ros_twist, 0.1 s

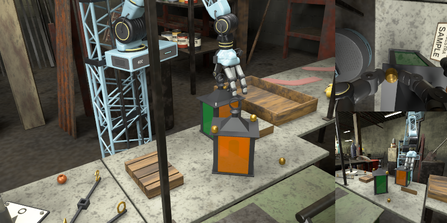R 590 77 975, 0 0 -100, 96 -28 0, 20, tips 0 -22 175, 30 95 177, 0 21 178, -30 95 176. Base. Camera 1317 -1059 1486, -63 65 -42, 74 67 -6

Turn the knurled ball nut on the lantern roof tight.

twist: {linear: {x: 0.000, y: 0.000, z: 0.000}, angular: {x: 0.00, y: 0.00, z: 0.00}}
gripper: {position: 0.021}
thumb: {thumb_x: 0.000, thumb_y: 0.000, thumb_z: 0.000}
index: {index_x: 0.000, index_y: 0.000, index_z: 0.000}
middle: {middle_x: 0.000, middle_y: 0.000, middle_z: 0.000}
ring: {ring_x: 0.000, ring_y: 0.000, ring_z: 0.000}
cmd_vel: {linear: {x: 0.000, y: 0.000}, angular: {z: 0.00}}
